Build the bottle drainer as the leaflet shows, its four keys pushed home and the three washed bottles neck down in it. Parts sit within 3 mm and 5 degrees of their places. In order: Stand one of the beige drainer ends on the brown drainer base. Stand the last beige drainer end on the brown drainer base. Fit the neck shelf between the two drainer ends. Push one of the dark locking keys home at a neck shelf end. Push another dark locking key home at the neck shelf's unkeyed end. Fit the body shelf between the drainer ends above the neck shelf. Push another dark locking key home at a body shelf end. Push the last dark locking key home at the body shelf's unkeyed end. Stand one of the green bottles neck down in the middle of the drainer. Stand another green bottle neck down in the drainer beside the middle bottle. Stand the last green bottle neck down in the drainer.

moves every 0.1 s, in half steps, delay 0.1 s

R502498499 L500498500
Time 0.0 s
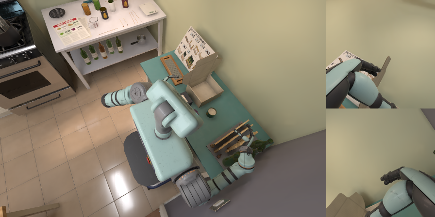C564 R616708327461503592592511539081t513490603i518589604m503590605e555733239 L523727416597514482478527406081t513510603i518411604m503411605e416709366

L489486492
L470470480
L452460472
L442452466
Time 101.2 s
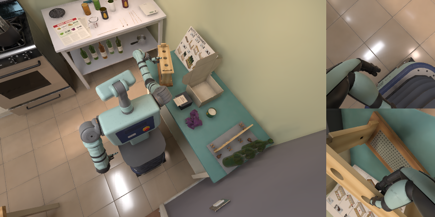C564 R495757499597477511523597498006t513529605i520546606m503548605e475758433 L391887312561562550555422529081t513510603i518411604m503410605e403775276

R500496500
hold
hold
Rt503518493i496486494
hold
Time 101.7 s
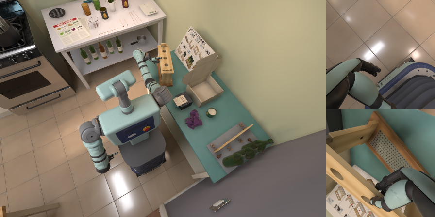C564 R495757499597477511524597498006t513529605i520546606m503548605e475758433 L391887312561562550555422529081t513510603i518411604m503410605e403775276

hold
hold
hold
hold
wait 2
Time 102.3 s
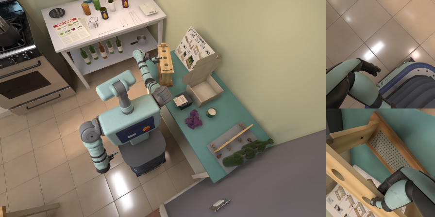C564 R495757499597477511524597498006t511529605i514546605m503548605e475758433 L391887312561562550555422529081t513510603i518411604m503410605e403775276

hold
R502508499505500502500
R502520499508500502500
R502518499
R502512499503500501500
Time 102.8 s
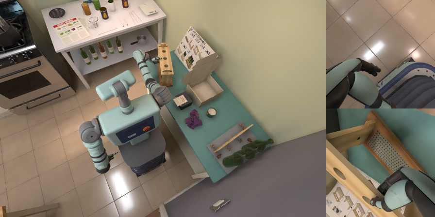C564 R495761499597477510522597501006t512529605i514547605m503548605e477759433 L391887312561562550555422529081t513510603i518411604m503410605e403775276

R501508497i502485493
R501508497
hold
hold
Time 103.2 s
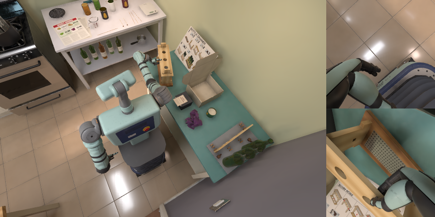C564 R495764499597478510522597502006t512529605i514546605m503547605e478759433 L391887312561562550555422529081t513510603i518411604m503410605e403775276

hold
R501500497498500508500
R501506497495500519500
R502510499494500526500
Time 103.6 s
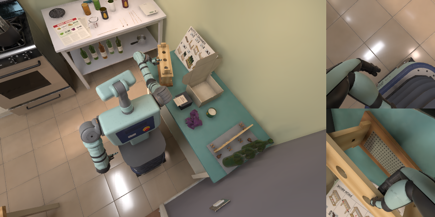C564 R495764499598483510517598501005t512529605i514546605m503547605e478759433 L391887312561562550555422529081t513510603i518411604m503410605e403775276

R500512500493498529500
R502512499492498530500
R502512499492500527500t502517494i503484493m500498499
R502522499496500521500e496500497
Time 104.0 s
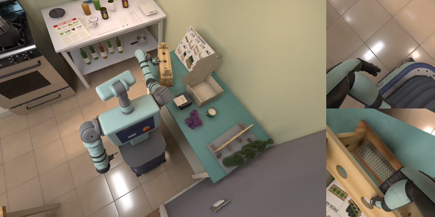C564 R495769500599505511495600495005t513529605i514547605m503547605e478759434 L391887312561562550555422529081t513510603i518411604m503410605e403775276

R503534498497500515500
R503538496498500513500
R501540497499500510500
R502540499500500509500
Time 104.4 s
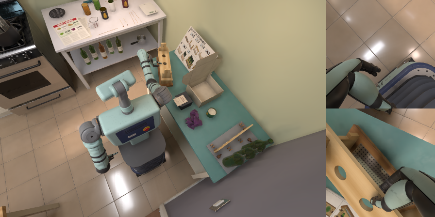C564 R495777500598517511484598492005t512530604i514547605m503547605e480760433 L391887312561562550555422529081t513510603i518411604m503410605e403775276

R502540499500500509500
R501536497499500507500
R501528497498500505500
R502514499500500504500t502516494
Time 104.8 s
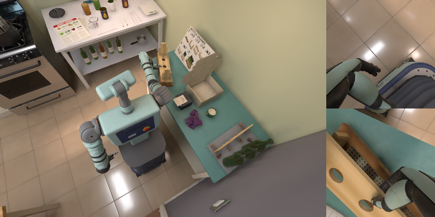C564 R495786500597522511479597492005t512530604i514547605m503548605e482761433 L391887312561562550555422529081t513510603i518411604m503410605e403775276

hold
hold
R502500499t501512496i503487495
Rt500504499i501496499m500499500
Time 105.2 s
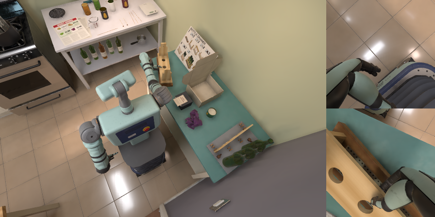C564 R495788500597523511478597492005t512530604i514547605m503548605e482761433 L391887312561562550555422529081t513510603i518411604m503410605e403775276

Rt500499500i499501500m500501500
Ri498502500m500502500
R503498498t500499500i499502500m500503500
Rt500499500i499503500m500503500
Rt500495500i499507500m500506500
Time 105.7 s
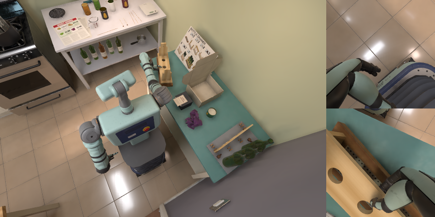C564 R495788500597523511478597492010t512527605i514549606m503549605e482762433 L391887312561562550555422529081t513510603i518411604m503410605e403775276

Rt501490500i501510500m500509500
Rt501490499i503509500
Rt501495500m501505500
Rt500499500i503502500
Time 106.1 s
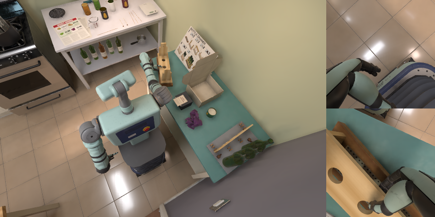C564 R495788500597523511478597492028t512518604i515558606m503558605e482762433 L391887312561562550555422529081t513510603i518411604m503410605e403775276

Rt500502500
R496496497
R479494496t500501500i501500500
R462490494
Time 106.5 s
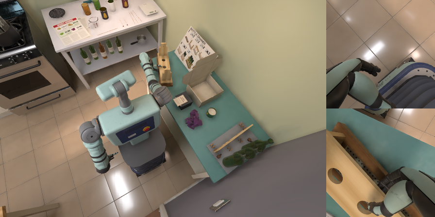C564 R493788499597523511478597492028t513519604i517559606m504559605e481761433 L391887312561562550555422529081t513510603i518411604m503410605e403775276

R457480492
R460466495
R477462497
R495464498
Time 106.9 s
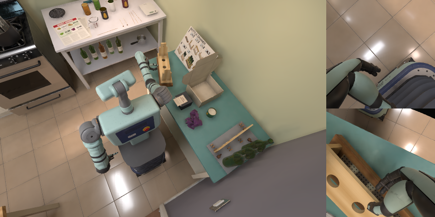C564 R485782499597523511478597492028t513519605i518559606m504559605e476758433 L391887312561562550555422529081t513510603i518411604m503410605e403775276

R503478498
hold
hold
hold
hold
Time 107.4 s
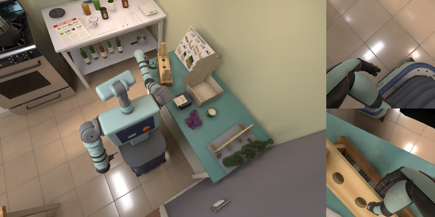C564 R485780499597523511478597492028t513519605i518559606m504559605e475758433 L391887312561562550555422529081t513510603i518411604m503410605e403775276

Rt500497501i500505501m500497498
Rt500488501i498514501m500486489
Rt500478500i496523500m501480475
Rt500474498i495523498m502481463
Ri496517497
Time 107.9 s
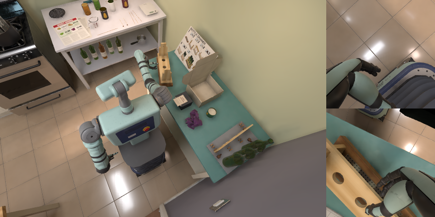C564 R485780499597523511478597492042t512505606i515577607m504543589e475758433 L391887312561562550555422529081t513510603i518411604m503410605e403775276

Rt500489498
Rm500498494
Rm500500496
R501492497501502502500t500506501i500497501
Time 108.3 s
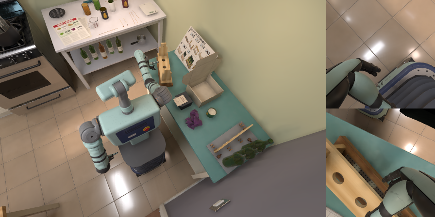C564 R485780499597523511478597492060t512490603i512589604m505536565e475758433 L391887312561562550555422529081t513510603i518411604m503410605e403775276

R503472496509510504500t500511501i500492501
R504448495518520508500t500512501i500489501
R509424488525530511500t500512500i500488500e460484495
R516410480531538515500t500511500i500488500e442476491
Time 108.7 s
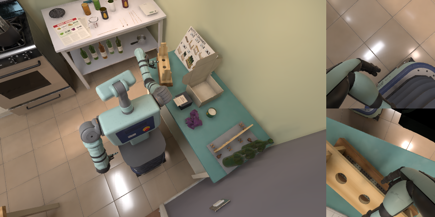C564 R486772498596527503473596504045t513501605i512579605m505536563e470756433 L391887312561562550555422529081t513510603i518411604m503410605e403775276

R524406468533540514500t500512500i500487500e440470488
R532406459533542514500t500502500i500498500e446468489
R541408450533542514500t500506500i500495500m500500499e458470494
R546408442532542512500t500499500e473474501
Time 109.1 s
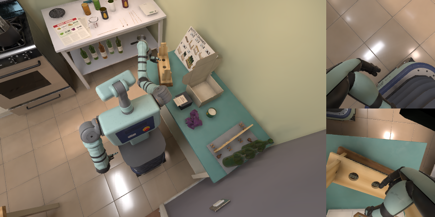C564 R492752490589541483467587538030t513510605i512569605m505536563e459750430 L391887312561562550555422529081t513510603i518411604m503410605e403775276

R551408435532542512500t500503500i500495500e483472507
R557412429533542514500t500503500i500496500e481464511
R562414422533542514500t500504500i500497500e478452514
R568416416531542515500i500497500e479438519
